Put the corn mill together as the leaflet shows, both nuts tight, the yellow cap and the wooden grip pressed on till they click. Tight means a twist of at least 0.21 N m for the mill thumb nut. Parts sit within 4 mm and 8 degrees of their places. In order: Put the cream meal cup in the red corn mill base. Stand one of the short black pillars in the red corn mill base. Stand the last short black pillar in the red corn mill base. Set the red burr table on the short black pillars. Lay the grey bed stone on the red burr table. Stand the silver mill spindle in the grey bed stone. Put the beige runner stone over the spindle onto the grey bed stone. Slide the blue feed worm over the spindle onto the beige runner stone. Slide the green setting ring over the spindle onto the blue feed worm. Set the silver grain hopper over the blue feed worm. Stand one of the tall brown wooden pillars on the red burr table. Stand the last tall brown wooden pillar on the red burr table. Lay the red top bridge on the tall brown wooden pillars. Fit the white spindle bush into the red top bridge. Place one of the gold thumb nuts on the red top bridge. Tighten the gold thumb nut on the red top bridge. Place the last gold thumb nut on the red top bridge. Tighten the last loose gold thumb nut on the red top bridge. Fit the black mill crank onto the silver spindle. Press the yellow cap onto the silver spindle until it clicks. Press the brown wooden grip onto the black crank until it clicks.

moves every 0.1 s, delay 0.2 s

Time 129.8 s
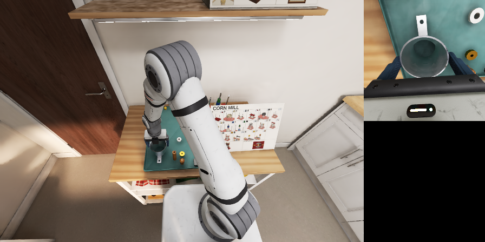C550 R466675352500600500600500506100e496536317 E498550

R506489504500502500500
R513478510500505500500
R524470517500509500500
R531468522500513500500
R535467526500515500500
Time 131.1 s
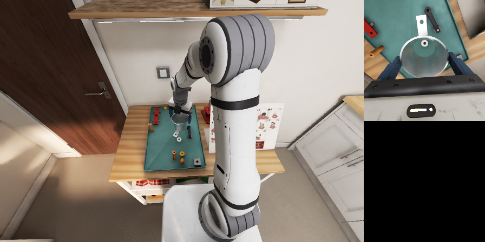C550 R500642377500600499591500458100e521524310 E498550

R537468528500516500500
R537468527500515500500
R537469527500515500500
R539474529500516499500
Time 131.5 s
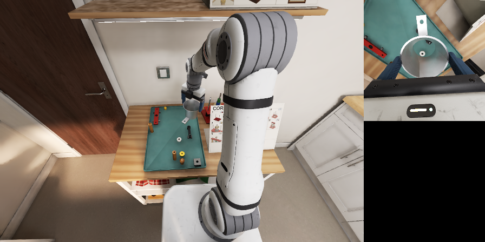C550 R516629389500600499579500438100e529523310 E498550

R541480530500517499500
R543488532500518500500
R545493533501518500500
R546495533501519500500
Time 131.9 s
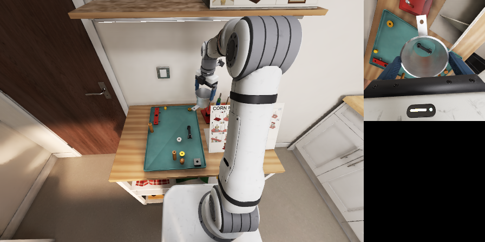C550 R533619401500600499562499421100e534525314 E498550

R545496533500519499500
R542497531500517499500
R538499528501515500500
R528504519501511500500
